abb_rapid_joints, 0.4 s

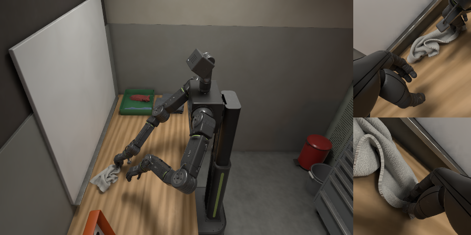R joints 53 -9 -98 34 15 -48 91, 595 48 16, 11 -1 -99, 99 -11 11, 0, tips 12 30 105, 18 43 106, 4 41 106, -11 39 103, -23 40 92. L joints 35 62 -73 118 12 -53 72, 455 231 120, 8 -1 -100, -99 8 -8, 30, tips 13 -18 105, 18 -61 105, 3 -61 105, -11 -61 102, -23 -63 92. Torso joints 860. Base. Camera 238 1165 1254, -2 -81 -59, -100 1 2
T_ROB_R: MoveAbsJ [52.7,-9.5,-97.7,34.0,15.3,-47.6,91.0], vmax, fine, tool0;
T_ROB_R: g_MoveTo 0.0;
T_ROB_R: Set_thumb [12.4,30.1,104.7];
T_ROB_R: Set_index [17.9,42.8,105.7];
T_ROB_R: Set_middle [3.5,40.7,105.9];
T_ROB_R: Set_ring [-10.9,38.5,102.7];
T_ROB_R: Set_little [-22.8,39.9,91.8];
T_ROB_L: MoveAbsJ [35.4,62.2,-72.9,117.6,11.7,-52.9,72.3], vmax, fine, tool0;
T_ROB_L: g_MoveTo 30.1;
T_ROB_L: Set_thumb [12.8,-18.2,104.7];
T_ROB_L: Set_index [17.5,-60.8,104.9];
T_ROB_L: Set_middle [3.3,-60.9,105.5];
T_ROB_L: Set_ring [-10.5,-61.1,102.1];
T_ROB_L: Set_little [-23.2,-62.7,91.6];
Set_torso [860.2];
Set_base [0.0,0.0,0.0];

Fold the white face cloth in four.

T_ROB_R: MoveAbsJ [52.3,5.3,-95.6,59.0,4.8,-56.7,95.9], vmax, fine, tool0;
T_ROB_R: Set_thumb [18.6,70.2,79.4];
T_ROB_R: Set_index [14.9,19.3,92.9];
T_ROB_R: Set_middle [4.5,27.8,98.7];
T_ROB_R: Set_ring [-10.8,39.1,102.5];
T_ROB_R: Set_little [-22.8,39.8,91.8];
T_ROB_L: MoveAbsJ [35.0,62.4,-72.8,117.8,10.8,-52.7,72.9], vmax, fine, tool0;
T_ROB_L: g_MoveTo 29.8;
T_ROB_L: Set_thumb [13.1,-18.4,104.5];
T_ROB_L: Set_index [17.5,-60.9,105.0];
T_ROB_L: Set_middle [3.3,-61.1,104.8];
T_ROB_L: Set_little [-23.0,-63.1,91.7];
